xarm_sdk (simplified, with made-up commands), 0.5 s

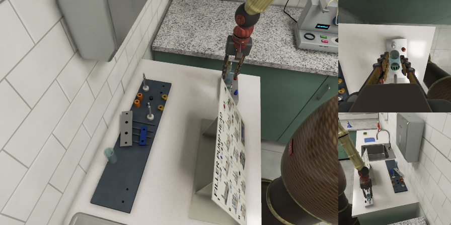R 470 -288 92, 0 -4 -100, -98 -18 1, 35. Base. Camera 480 479 779, 21 -56 -81, -94 -33 -1
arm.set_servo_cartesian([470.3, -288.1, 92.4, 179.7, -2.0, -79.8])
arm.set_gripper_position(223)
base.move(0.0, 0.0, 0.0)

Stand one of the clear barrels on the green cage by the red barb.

arm.set_servo_cartesian([469.8, -289.1, 90.0, 179.7, -0.5, -79.7])
arm.set_gripper_position(188)
